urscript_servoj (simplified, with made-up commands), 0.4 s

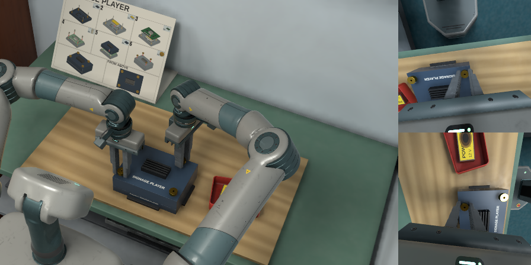R joints 116 18 -114 92 -65 75 166, 617 -56 894, 0 0 -100, -99 17 0, 25. L joints 101 29 -87 117 -78 93 -90, 499 85 893, 0 0 -100, -3 100 0, 22. Torso joints 541. Base. Camera -455 -482 2214, 65 23 -72, 40 -91 7
right: servoj([2.0310, 0.3140, -1.9922, 1.6127, -1.1342, 1.3092, 2.8895])
right: rq_move(205)
left: servoj([1.7602, 0.5081, -1.5230, 2.0433, -1.3661, 1.6203, -1.5678])
left: rq_move(211)
set_torso([0.541])
set_base([0.000, 0.000, 0.0000])

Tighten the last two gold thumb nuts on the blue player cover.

right: servoj([1.9764, 0.3314, -1.9103, 1.6114, -1.1927, 1.3704, 2.3029])
right: rq_move(178)
left: servoj([1.8145, 0.5064, -1.5944, 2.0409, -1.3422, 1.5605, -0.5686])
left: rq_move(187)
set_base([0.000, 0.000, -0.0003])
